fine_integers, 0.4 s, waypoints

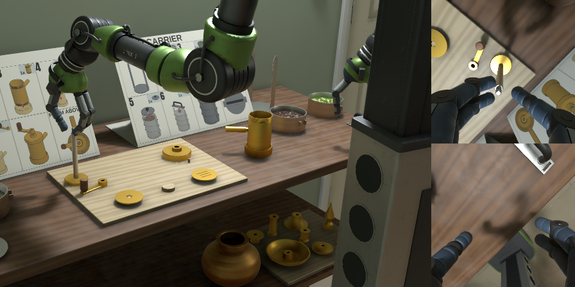R 474 -340 105, -1 0 -100, -56 -83 0, 79, tips 0 -49 146, 12 48 147, -12 48 146. L 526 447 154, 0 0 -100, 72 69 0, 20, tips 0 19 145, 12 -18 147, -12 -18 146. Base. Camera -805 758 700, 81 -42 -40, -45 -89 4
47394,-34008,10493,30013,-9209,-127,7950,0,-4856,14584,1151,4809,14702,-1152,4798,14639,52570,44717,15361,-12296,-28900,32,1974,0,1915,14521,1151,-1775,14650,-1152,-1763,14630,0,0,0

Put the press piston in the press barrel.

47396,-33989,10496,30012,-9208,-125,7956,0,-4882,14583,1151,4844,14701,-1151,4832,14706,52592,44713,13369,-12299,-28919,8,1994,0,1940,14529,1152,-1821,14598,-1151,-1843,14617,6,-10,-1
